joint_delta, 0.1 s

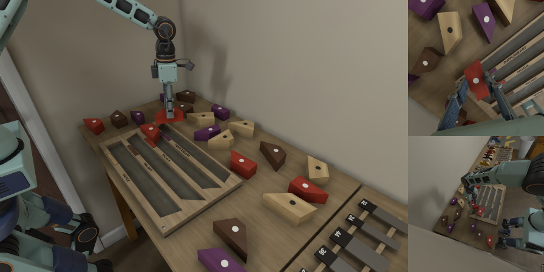R joints -25 41 -35 91 26 59 2, 553 11 113, -5 1 -100, -35 -94 1, 44. Torso joints 383. Base. Camera 216 -713 537, 46 68 -57, 82 -58 -3

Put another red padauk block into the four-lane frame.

R567485528511464493269491
